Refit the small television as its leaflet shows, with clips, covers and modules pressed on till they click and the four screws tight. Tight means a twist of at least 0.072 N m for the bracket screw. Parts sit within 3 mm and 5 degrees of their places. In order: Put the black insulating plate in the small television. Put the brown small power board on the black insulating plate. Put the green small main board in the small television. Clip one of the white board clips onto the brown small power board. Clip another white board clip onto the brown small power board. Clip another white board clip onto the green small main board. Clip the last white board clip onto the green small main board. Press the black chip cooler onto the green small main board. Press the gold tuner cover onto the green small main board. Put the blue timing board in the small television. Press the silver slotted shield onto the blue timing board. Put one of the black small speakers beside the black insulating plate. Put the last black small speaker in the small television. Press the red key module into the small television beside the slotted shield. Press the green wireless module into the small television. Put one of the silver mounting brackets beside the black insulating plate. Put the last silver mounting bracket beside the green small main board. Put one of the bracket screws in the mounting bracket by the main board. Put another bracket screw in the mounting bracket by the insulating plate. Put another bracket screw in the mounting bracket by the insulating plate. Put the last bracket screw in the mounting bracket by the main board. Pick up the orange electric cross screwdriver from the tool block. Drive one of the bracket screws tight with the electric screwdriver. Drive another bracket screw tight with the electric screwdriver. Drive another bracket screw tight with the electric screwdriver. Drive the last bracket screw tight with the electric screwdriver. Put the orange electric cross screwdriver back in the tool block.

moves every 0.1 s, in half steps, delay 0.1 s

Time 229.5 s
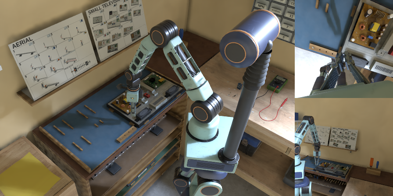C542 R487802552499600500516500599007e519656519

R547500610501550499500e513520542
R546500606501548501500e513522542
R544502602501548501500e511526541
R537504584500540500500e508526535
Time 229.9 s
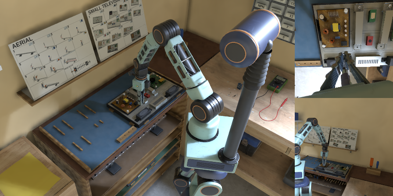C542 R497802575500600500550500586007e522661528

R526506563501528499500e504524528
R514512535503516500500
R506516514
R500514503
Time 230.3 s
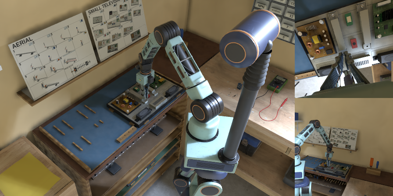C542 R502804586500600500566500575007e523666535

R497508500500500500500
hold
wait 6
R501502499
R501506499
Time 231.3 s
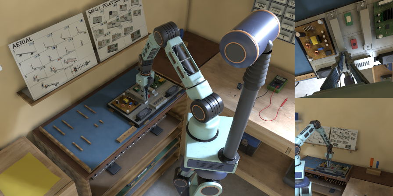C542 R501806586500600500566500575007e523667536

R499510499
R500512500
R500512500
R500510500
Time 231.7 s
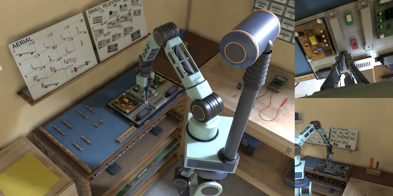C542 R501808586500600500566500575007e523668536

hold
hold
R500500500
R500494500
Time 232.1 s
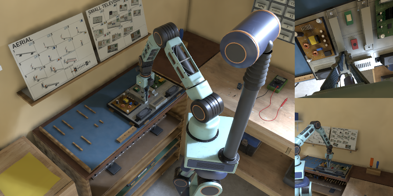C542 R502808586500600500566500575007e522668536

R499492499
R500496497
R501504499
R500510500
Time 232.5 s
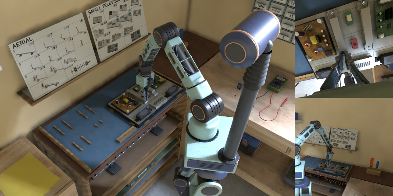C542 R501807586500600500566500575007e523668536

R500510500
R500508500
R500506500
hold
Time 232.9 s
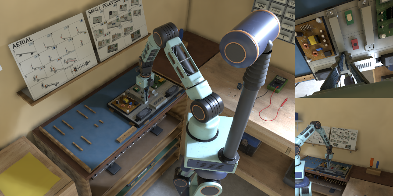C542 R501809586500600500566500575007e522669537

hold
R500504500500500500510
R500504500500500500509
hold
hold
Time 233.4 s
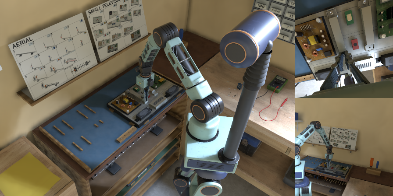C542 R501809586500600500566500575014e522669537

hold
hold
R497482492
R491466480500496500500
R474470446500488500503
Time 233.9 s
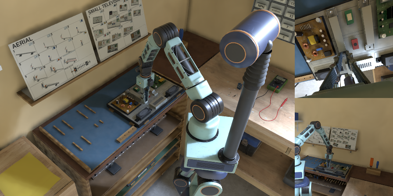C542 R501808585500600500566500575016e522668536

R459490409500482500500
R450500393501478499500
R448500388499476499500
R450500390499476499500
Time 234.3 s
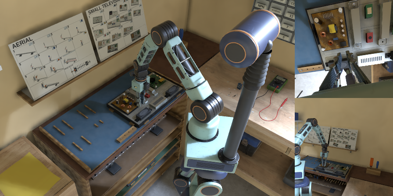C542 R492804566500600501554499584019e518660523

R448502388500476500500
R448500388500476500500
R448500388497476500500
R450500390497476500500
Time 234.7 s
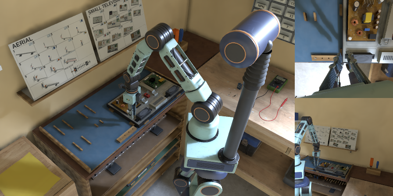C542 R481804542500600501538499592019e512657510

R453500393499478499500
R459500409500482500500
R465502429499484501500
R477504454499490501500
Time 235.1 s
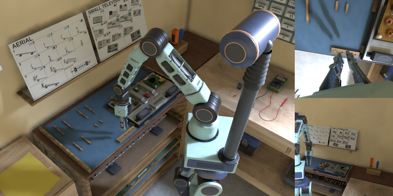C542 R472804523500600501525499597019e508657501

R488504475500494500500
R495504487
R498506496
hold
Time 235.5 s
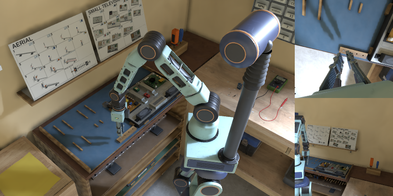C542 R469805516500600501519499598019e506657497

hold
hold
hold
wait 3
R500518503
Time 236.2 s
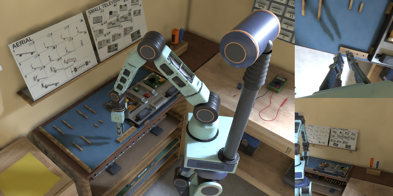C542 R469806516500600501519499598019e506658497

R500534503499500501500
R500540503
R501536501
R501528499
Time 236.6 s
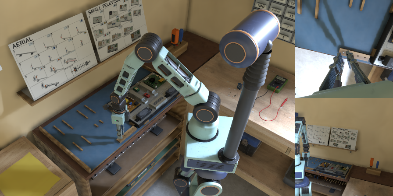C542 R469811516499600500519500598019e503661500

R500520500500500500500
R500510500
R500504500
hold
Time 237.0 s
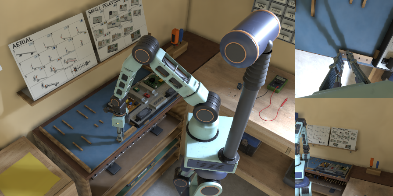C542 R469815516500600500519500598019e500665501

R500504500500500500481
hold
hold
hold
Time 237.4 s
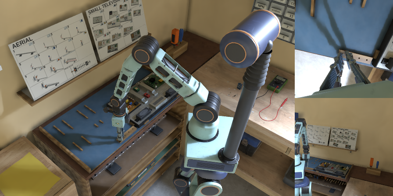C542 R469816516500600500519500598008e500665500

hold
hold
hold
hold
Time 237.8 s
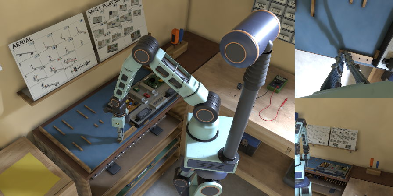C542 R469816516500600500519500598007e500665501

R500482500
R501462501
R504444507
R510442518500504500500
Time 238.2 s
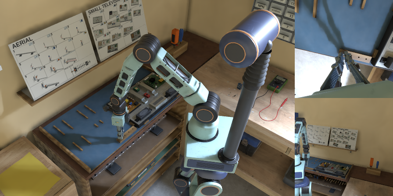C542 R469812516500600500519500598007e503662500

R526456549499508499500
R544474582499514499500
R556490602500516500500
R559496607500518500500
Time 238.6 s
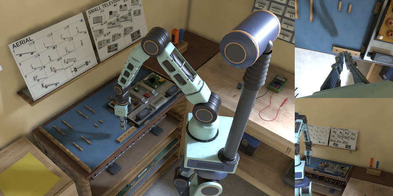C542 R474802526500600500525500597007e511655504

R560500608500518500500
R559502610501518499500
R559500610501518499500
R559500607501518499500
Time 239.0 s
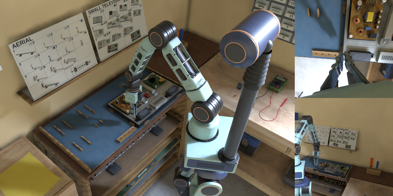C542 R487802550500600499538501592007e518656517

R560500608503518500500
R560500608503518500500
R560500608500518500500e526522549
R559500607500518500500
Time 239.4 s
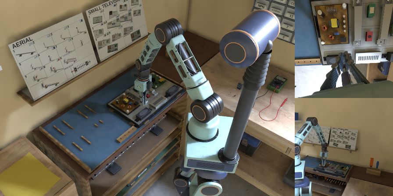C542 R500802573500600500550500587007e525660529

R557500606503518500500
R557500606503518500500
R548504586501514501500
R537508565500512500500
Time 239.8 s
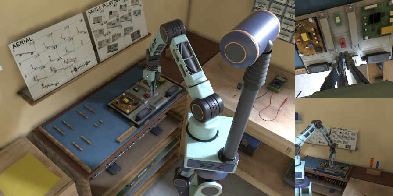C542 R514802598500600500563500578007e532668542

R521514539
R508518518
R500514503503500500500
R499508499
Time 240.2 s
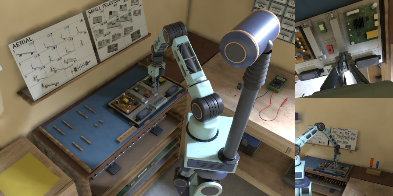C542 R518805606500600500566500575007e533672546

hold
hold
R500500500
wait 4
R499504499
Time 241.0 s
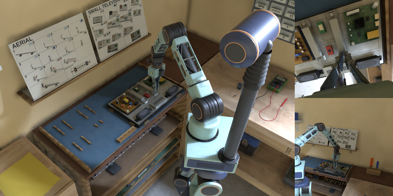C542 R518806605500600500566500575007e533672546

R498508496
R498510496
R499512499
R500512500
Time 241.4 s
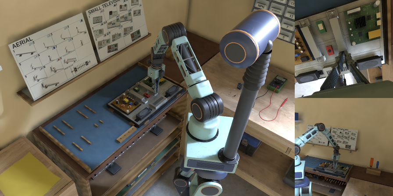C542 R518808605500600500566500575007e532673546

R500510500
R500506500
hold
hold
R500504500499502499510
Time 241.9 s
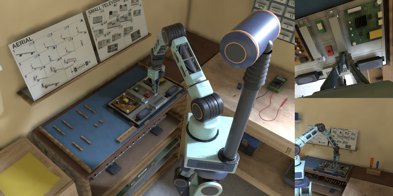C542 R518809605500600500566500575007e532674547

R500504500499502499509
R500504500499500501500
hold
hold
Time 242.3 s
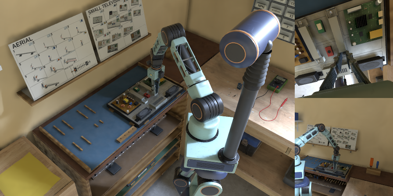C542 R518809605500600500566500575016e532674547

hold
R500478500
R503452503501500501540
R512430519506500505540
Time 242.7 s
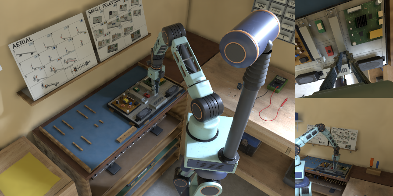C542 R518808605500600499566500575016e532673547

R524426542510500512540
R539434569518498522535
R554446589525498529500
R561452598527500533500
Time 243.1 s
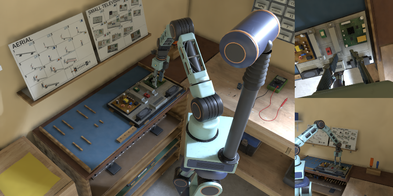C542 R522793613491599508566500575056e543664544

R560452603528500534500
R557454597528500532500
R549460582525498526500
R536470561518498519500
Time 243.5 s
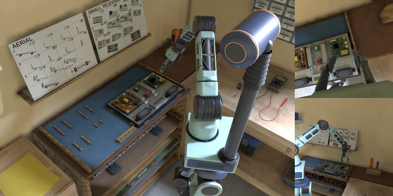C542 R535783634468591527565501576064e568664548

R524480539512500514500
R509492517
R503498506
hold
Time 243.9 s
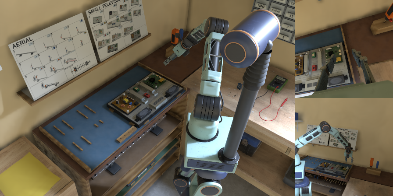C542 R541778644458584535565501576064e579667549

hold
R499500499
B500498500
B499493500
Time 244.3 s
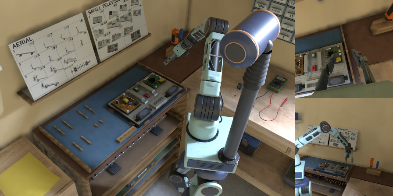C542 R541778644458584535565501576064e579667549

B498486500
B496480500
B495475500
B495472500
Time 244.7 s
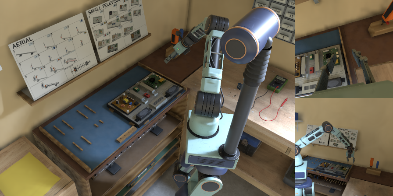C542 R542778650459584535565500576064e581667554

B495469500
B494466500
B494464500
B494464500
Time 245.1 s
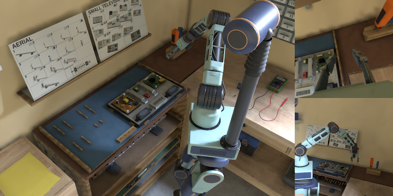C542 R547778663459584535565500576064e585667567

B494465500
B494466500
B494468500
B495472500
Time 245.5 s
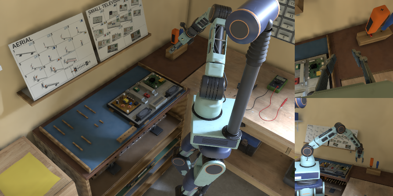C542 R552778678459584535565501576064e590667582

B496476500
B497480500
B497485500
B498491500
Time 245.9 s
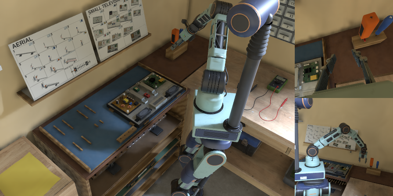C542 R555778688459584535565501576064e593667593

hold
hold
hold
hold
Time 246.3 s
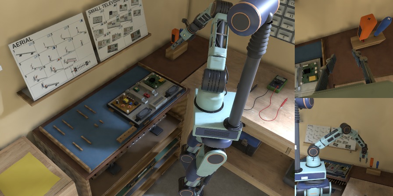C542 R555778689459584535565501576064e594667595

hold
R512490519506500505500
R527478542512500514500
R547468569519500523500
R557458586525500529500
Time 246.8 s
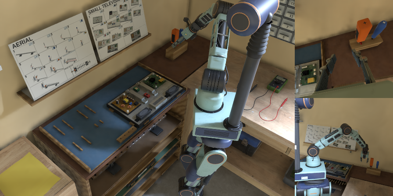C542 R559775695453579539565500576064e603672596

R555458585525500529500
R548462572521500525500
R531474549515500517500
R519486529510500510500
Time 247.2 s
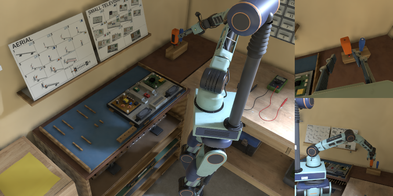C542 R568768711440563549564501577064e615682598

R508492515507500507500
R506496508
hold
hold
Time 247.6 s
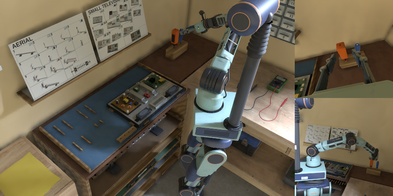C542 R571766715437557552564500577064e618687599

hold
R483510506500498500500
R468522514500494500500
R455534524500494500500
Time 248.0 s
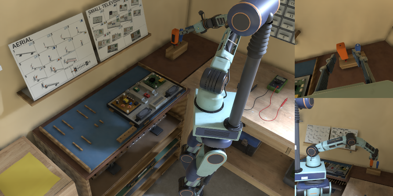C542 R569767716436557552563500577064e618688600

R454540531
R456540533
R460536531
R468528525
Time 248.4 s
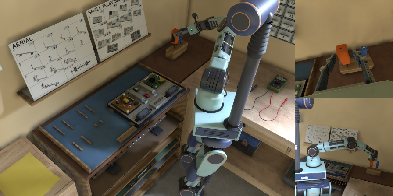C542 R558776723435557550561501579064e609700608

R479518516
R490508507
hold
hold
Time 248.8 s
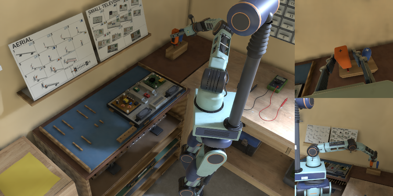C542 R555779725435557550562500579064e606704609

R500500500500500500466
R500500500
hold
hold
hold
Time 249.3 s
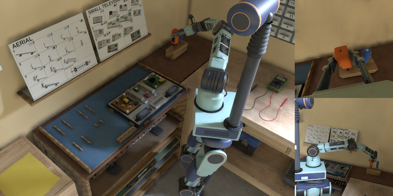C542 R555779725435557550562500579045e606704609

hold
hold
hold
hold
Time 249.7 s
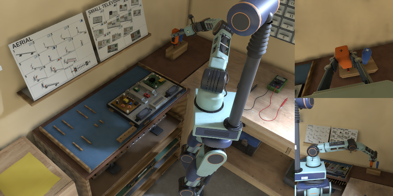C542 R555779725435557550562500579041e606704609

hold
hold
hold
R501498501
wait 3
R501478501
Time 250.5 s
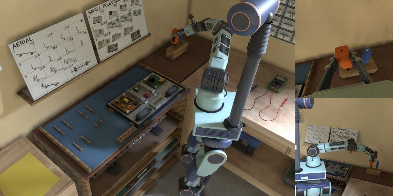C542 R555779725435557550562501579041e606704609

R501454501
R501426499
R497416494501498499500
R484426476500492497500
